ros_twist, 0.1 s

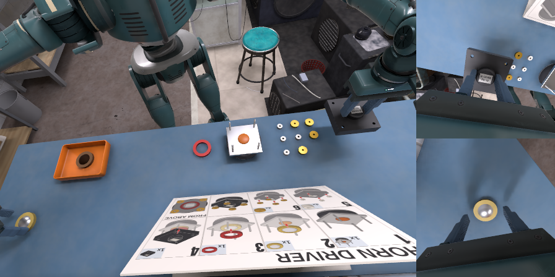R 406 -615 38, -1 0 -100, -85 -52 1, 76. L 571 342 130, -1 0 -100, -35 -94 0, 41. Base. Camera 705 -56 587, -45 8 -89, 41 90 -13

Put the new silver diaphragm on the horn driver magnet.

right_twist: {linear: {x: -0.005, y: -0.006, z: -0.019}, angular: {x: 0.00, y: 0.00, z: 0.00}}
right_gripper: {position: 0.076}
left_twist: {linear: {x: 0.000, y: 0.000, z: 0.000}, angular: {x: 0.00, y: 0.00, z: 0.00}}
left_gripper: {position: 0.025}
cmd_vel: {linear: {x: 0.000, y: 0.000}, angular: {z: 0.00}}
